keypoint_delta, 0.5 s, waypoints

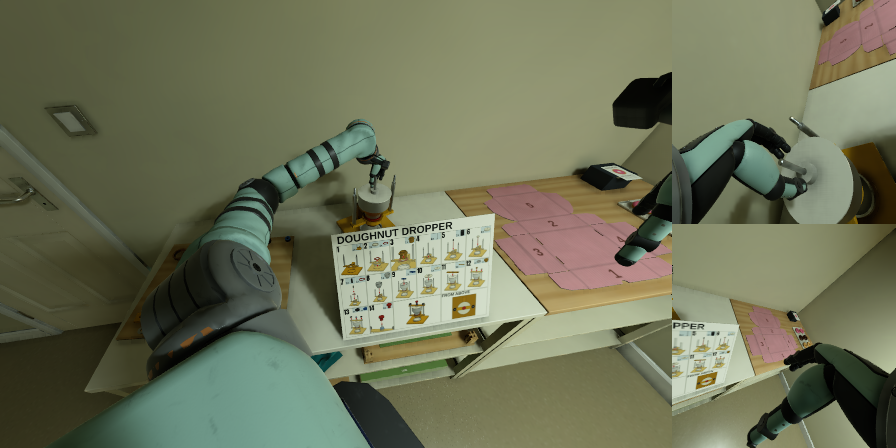R 299 172 158, 0 100 0, 79 0 61, 81, tips 13 -10 103, 18 89 104, 3 90 105. L 114 406 629, 0 100 2, -55 2 -83, 38, tips 12 -14 105, 18 -64 105, 4 -64 105. Base. Head 52 41. Camera 654, -3 69 73, 100 4 0

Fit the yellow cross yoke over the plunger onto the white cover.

R500500500499499499499500500 L500465500498499495503500503t500499500i500501500m500500500 B500500500
